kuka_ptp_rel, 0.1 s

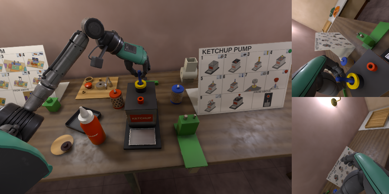R joints 81 72 -12 115 91 -90 109, 420 -265 584, 45 82 -37, 79 -55 -26, 96, tips 15 -12 123, 21 106 124, 4 106 125, -13 107 122, -28 104 102. L joints 40 49 -14 111 75 -83 -41, 508 227 219, 30 7 -95, -35 93 -4, 4, tips 14 -36 124, 23 -55 125, 6 -54 125, -10 -43 57, -22 -41 52. Torso joints 262. Base. Head 22 39. Camera 124 32 518, 65 29 -70, 37 -93 -4

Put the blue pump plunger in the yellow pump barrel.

L: PTP_REL {A1 -0.50, A2 -0.03, A3 -0.11, A4 -0.06, A5 -0.24, A6 0.49, A7 -0.25}
L: GRIP(0.0)
